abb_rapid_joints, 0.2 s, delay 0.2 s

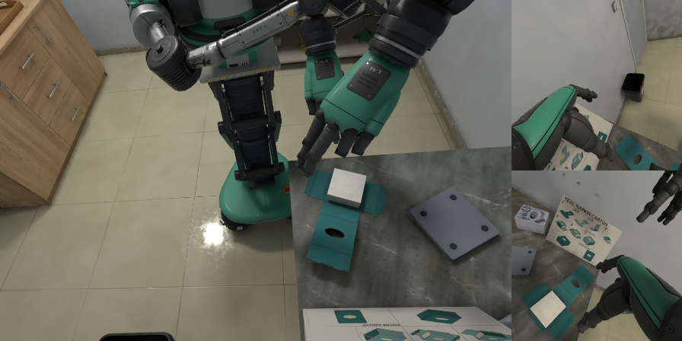R joints 88 -11 -68 74 42 -100 85, 471 195 363, 4 16 -99, 99 -17 1, 96, tips 15 -13 123, 23 105 125, 6 106 126, -10 40 66, -21 39 60. L joints 105 10 -49 21 83 -91 -32, 626 124 486, -8 -11 -99, -64 77 -3, 96, tips 15 12 123, 24 -106 124, 7 -106 125, -10 -40 66, -21 -39 60. Torso joints 416. Base. Camera 885 18 834, -55 -2 -83, 14 98 -12
T_ROB_R: MoveAbsJ [87.8,-11.2,-68.1,74.0,42.2,-100.2,85.0], vmax, fine, tool0;
T_ROB_R: g_MoveTo 96.0;
T_ROB_R: Set_thumb [14.9,-12.5,122.9];
T_ROB_R: Set_index [23.4,104.8,124.6];
T_ROB_R: Set_middle [6.1,106.1,125.7];
T_ROB_R: Set_ring [-9.7,40.3,65.8];
T_ROB_R: Set_little [-21.5,38.8,59.8];
T_ROB_L: MoveAbsJ [105.2,9.6,-49.3,21.1,83.2,-91.4,-32.1], vmax, fine, tool0;
T_ROB_L: g_MoveTo 96.0;
T_ROB_L: Set_thumb [14.9,11.8,123.0];
T_ROB_L: Set_index [23.8,-105.7,124.3];
T_ROB_L: Set_middle [6.6,-106.2,125.2];
T_ROB_L: Set_ring [-10.2,-39.9,66.4];
T_ROB_L: Set_little [-21.4,-39.3,59.7];
Set_torso [415.8];
Set_base [0.0,0.0,0.0];

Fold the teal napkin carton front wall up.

T_ROB_R: MoveAbsJ [87.8,-11.1,-68.1,74.1,42.2,-100.2,84.9], vmax, fine, tool0;
T_ROB_R: Set_thumb [15.1,-11.8,123.4];
T_ROB_R: Set_index [23.9,105.8,124.5];
T_ROB_R: Set_middle [6.1,105.5,125.5];
T_ROB_R: Set_ring [-9.9,40.5,65.5];
T_ROB_R: Set_little [-21.3,38.8,59.9];
T_ROB_L: MoveAbsJ [105.7,8.9,-49.4,19.5,83.2,-91.2,-32.8], vmax, fine, tool0;
T_ROB_L: Set_thumb [15.0,11.9,123.0];
T_ROB_L: Set_index [24.0,-106.2,124.3];
T_ROB_L: Set_middle [6.7,-106.2,125.3];
T_ROB_L: Set_ring [-10.3,-40.0,67.0];
T_ROB_L: Set_little [-21.2,-39.4,59.7];
Set_base [-24.4,69.6,-7.5];
